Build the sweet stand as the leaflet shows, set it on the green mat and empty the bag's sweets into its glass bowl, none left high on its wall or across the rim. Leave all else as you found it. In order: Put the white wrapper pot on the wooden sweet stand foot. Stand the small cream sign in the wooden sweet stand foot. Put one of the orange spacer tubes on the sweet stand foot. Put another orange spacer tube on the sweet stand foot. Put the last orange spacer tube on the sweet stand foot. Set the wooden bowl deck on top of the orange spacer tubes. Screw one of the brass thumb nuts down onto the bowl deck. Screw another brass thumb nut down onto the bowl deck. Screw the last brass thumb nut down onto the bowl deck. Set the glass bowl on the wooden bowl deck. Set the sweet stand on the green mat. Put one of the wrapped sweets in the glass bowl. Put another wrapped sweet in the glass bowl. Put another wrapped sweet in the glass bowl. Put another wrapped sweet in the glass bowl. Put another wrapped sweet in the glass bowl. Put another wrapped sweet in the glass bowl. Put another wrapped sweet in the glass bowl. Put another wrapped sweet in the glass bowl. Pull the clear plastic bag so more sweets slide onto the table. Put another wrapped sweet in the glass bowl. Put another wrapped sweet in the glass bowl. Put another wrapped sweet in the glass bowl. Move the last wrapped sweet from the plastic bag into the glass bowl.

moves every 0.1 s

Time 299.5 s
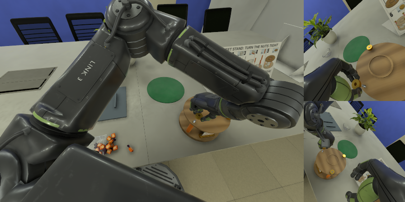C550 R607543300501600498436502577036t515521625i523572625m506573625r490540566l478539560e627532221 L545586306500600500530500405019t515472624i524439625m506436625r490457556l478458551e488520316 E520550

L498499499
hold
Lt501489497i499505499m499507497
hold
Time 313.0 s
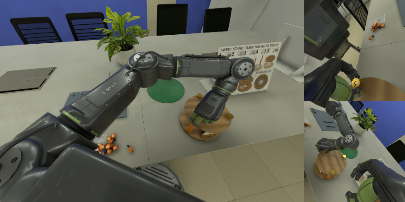C550 R607543300501600498436502577036t515521625i523572625m506573625r490540566l478539560e627532221 L545596307501600499567500574019t516470624i525437626m507436626r490458556l478458551e492549323 E520550

hold
L499499499
hold
L499499499500500500500
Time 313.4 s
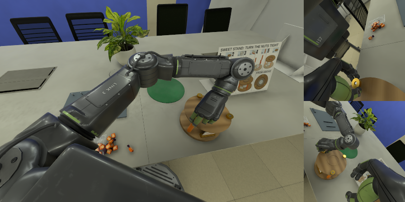C550 R607543300501600498436502577036t515521625i523572625m506573625r490540566l478539560e627532221 L545596307501600499568500574019t515470624i525437626m507436626r490458556l478458551e492549323 E520550

hold
Lt499493498i499505498m500505498
L500498499501498501500t500499500i500501500m500501500
L500498498t500502500i500498500m500498500
L500498498500498501500t500504500i500496500m500496500
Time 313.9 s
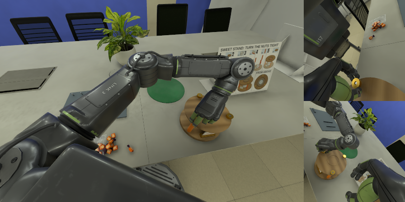C550 R607543300501600498436502577036t515521625i523572625m506573625r490540566l478539560e627532221 L545596307501600500566500575021t516471624i525436626m507434626r490458556l478458551e491549323 E520550

L499499499500490500500t500508500i500491499m500492499r500501501l500501501
L499499499500471501500t500508500i499490499m500492499r500503503l500501504
L498498500500456501500t500505500i499493500m500495499r500502506l500501503e471501517
L498498501500451501500i499498500m499499500l501501506
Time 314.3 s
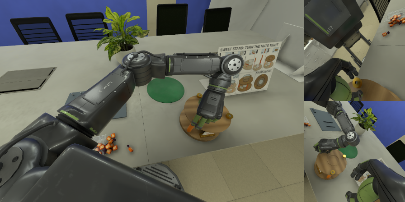C550 R607543300501600498436502577036t515521625i523572625m506573625r490540566l478539560e627532221 L545596307500600500543500590037t515479624i525427625m507427625r490460558l478460553e484550327 E520550

L499498501500449501500r500500503e456499518
L499498499499448500500i500502500r500500502
L499498499499449500500r500500502l500500502e455490512
L498499499499449501500r500500502
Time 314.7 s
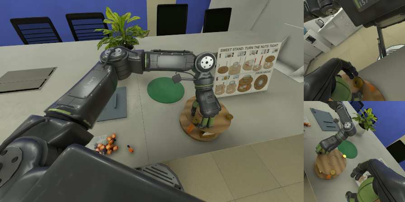C550 R607543300501600498436502577036t515521625i523572625m506573625r490540566l478539560e628532221 L545597307500600500461500592038t515480624i524427625m506427626r490460563l479460558e465549334 E520550

L498498499500449501500r500500502
L498498499500452500500r500500502l500501501e469468499
L498499498500455500500e481452492
L498499498500462500500
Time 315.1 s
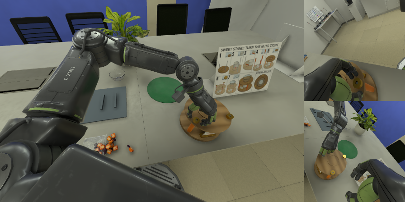C550 R607543300501600498436502577036t515521625i523572625m506573625r490540566l478539560e628532221 L545597307499600500410499543038t515480624i524427625m506427626r490460566l478461560e453534333 E520550

L499499499500469500500e502452483
L499499499499471500500
L498499499500472500500
L498500499500473500500e513471482
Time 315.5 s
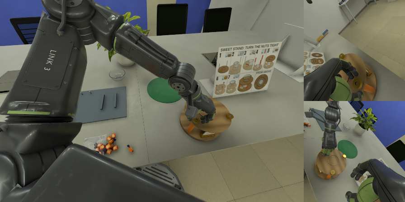C550 R608543300501600498436502577036t515521625i523572625m506573625r490540566l478539560e627532221 L545596307500600500400500501038t515480624i524427625m506427626r490460566l478461560e456514325 E520550

L499500499500473501500e508496497
L499499499500473500500e505513507
L499498500500467500500
L499499500500457500500
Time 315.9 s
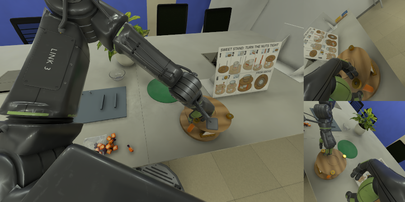C550 R607543300501600498436502577036t515521625i523572625m506573625r490540566l478539560e628532221 L545596307500600499409500459038t515480624i524427625m506427626r490460566l478461560e459515324 E520550

L500499498500451501500
L501499498500449501500
L500499499500448501500e546500483
L499499499500449501500e542522494
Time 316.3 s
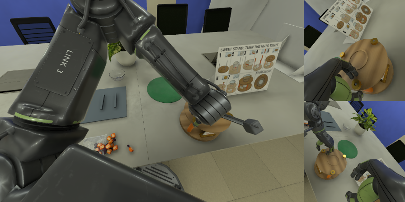C550 R607543300501600498436502577036t515521625i523572625m506573625r490540566l478539560e627532221 L545596307501600499460500408038t515480624i524427625m506427626r490460566l478461560e476513319 E520550

L499499499500449501500e538545505
L498500499500449502500e535556507
L498500499500461502500e527540501
L498501498499482501500
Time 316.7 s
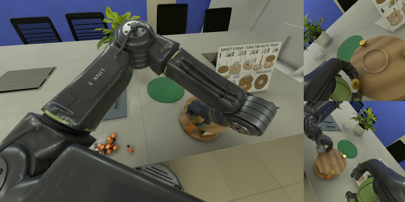C550 R607543300501600498436502577036t515521625i523572625m506573625r490540566l478539560e627532221 L545596307501600500527500404038t515480624i524427625m506427626r490460566l478461560e489531321 E520550

hold
hold
L499499499500500501500
hold
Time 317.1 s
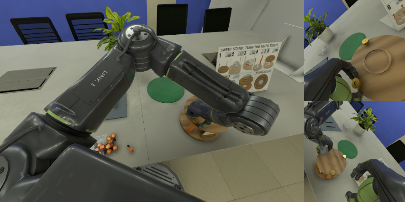C550 R607543300501600498436502577036t515521625i523572625m506573625r490540566l478539560e627532221 L545596307500600500530499405038t515480624i524427625m506427626r490460566l478461560e490532321 E520550

Lt500496500i500505500m500505500
L499499500500501500500
Lt500496500i500505500m500506500
L498499499500502499500t500497500i500505500m500506500
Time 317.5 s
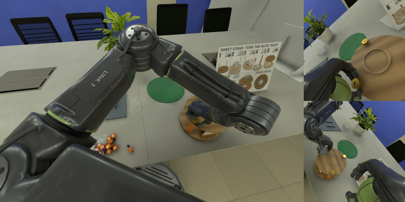C550 R607543300501600498436502577036t515521625i523572625m506573625r490540566l478539560e627532221 L545596307500600500530500404029t515476624i524432625m506432626r490460566l478461560e490532321 E520550

Lt500497500i500505500m500506500
L499499499500502500500t500497500i500505500m500503499
L500499499500507500500t500497500i500505500m500500499
L499499499500524500500t500496500i499500500e486502509
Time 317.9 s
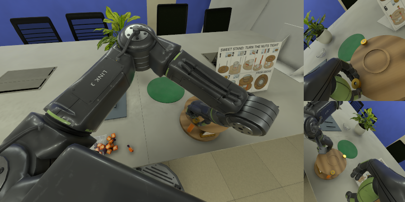C550 R607543300501600498436502577036t515521625i523572625m506573625r490540566l478539560e627532221 L545596307500600500526500404023t516473624i524436626m506435626r490460566l478461560e489532321 E520550

L498499499500541499500e473509518
L498499499500549499500t500498499i499504499m500502499
L498499500500551498500t499494498i499508498m500505498r500500498l501499498
L498499500500551498500t500488497i499510498m500507498r500500497
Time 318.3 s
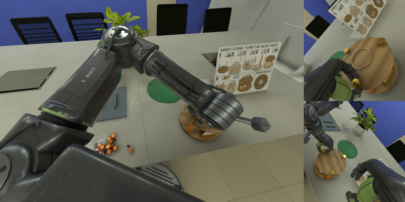C550 R607543300501600498436502577036t515521625i523572625m506573625r490540566l478539560e627532221 L545597307500600500459499409021t516472624i524437626m506435625r490460566l478461560e474535329 E520550

L498498500500551499500t500487496l501499497e452507515
L497498500500551499500r500500497l501500497
L497498500500550498500t499487496r500500497
L498498501500545498500i499508497m500506498l500500498e469509505
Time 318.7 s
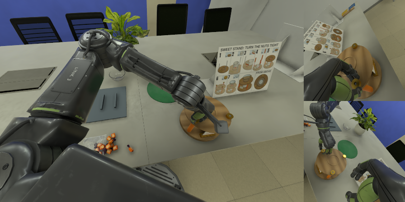C550 R607543300501600498436502577036t515521625i523572625m506573625r490540566l478539560e627532221 L545596307499600500408499462019t517471624i524438626m506435625r490460562l479460556e456539334 E520550

L499498502500541499500r500500497l500500498
L499498502500539499500
L499498502499539499500r500499497l500499498
L500498502499538499500e504527503
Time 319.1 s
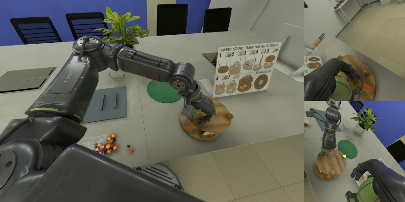C550 R607543300501600498436502577036t515521625i523572625m506573625r490540566l478539560e628532221 L545597307499600500402499521019t517471624i524438626m506436625r490460559l479460554e450544335 E520550

L500498502499540499500t498487497l500499498
L500498501499543499500
L501498501500546499500m500505498r500499499l500499498
L501498500500549499500
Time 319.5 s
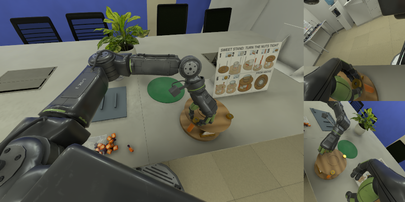C550 R608543300501600498436502577036t515521625i523572625m506573625r490540566l478539560e628532221 L545597307500600500427500568019t517471624i524438625m506436625r490459557l478459552e458555336 E520550

L501498500499551499500
L502498500499551499500r499499499e547501488
L502499499500551499500
L501499499500551500500e548485482
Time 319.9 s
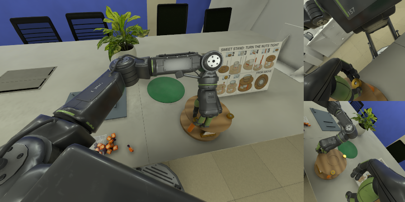C550 R608543300501600498436502577036t515521625i523572625m506573625r490540566l478539560e628532221 L545596307501600500492500600019t517470624i525437626m506436625r490458556l478458551e476557331 E520550

L501499499500551500500e544474479
L501499499500551500500e542474476
L501499498500538500500
L500499498500518500500t497489497r500499500
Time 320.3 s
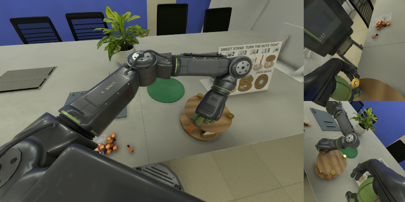C550 R608543300501600498436502577036t515521625i523572625m506573625r490540566l478539560e627532221 L545596308500600499564500577019t516470624i525437626m506435625r490458556l478458551e491548323 E520550

hold
hold
Lt499489497
L500499499500499501500t500495499i499504499m500503499
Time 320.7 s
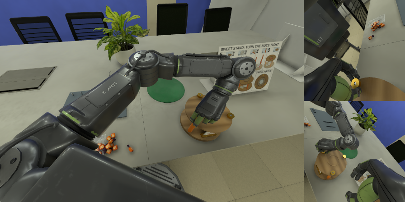C550 R607542300501600498436502577036t515521625i523572625m506573625r490540566l478539560e627531221 L545596307501600499568500574019t514470624i525438625m506435625r490457556l478458551e492548323 E520550

L500499499500498501500t501500500i500499500m500499500
L500499499501498500500t501503500i500497500m500498500
L499499499500494500500t500504500i500496500m500496500
L499499499500477500500t500509500i500490500m500492500r500502502l500501502e487500509
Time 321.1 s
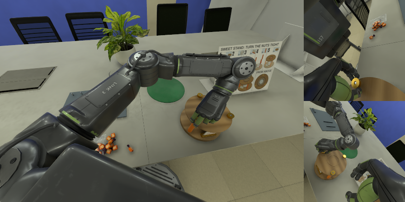C550 R607542300501600498436502577036t515521625i523572625m506573625r490540566l478539560e627531221 L545596307500600500564500577024t515472624i525434626m506432625r490457556l478458551e491548323 E520550

L500499499500459501500t500507500i499491499m500494500r500502504l500501503
L499498499500451501500i499494500m500497500r500503504l501503504e464500519
L499498499499449501500i499499500r500501506l501501505
L499497499500448501500e454497517
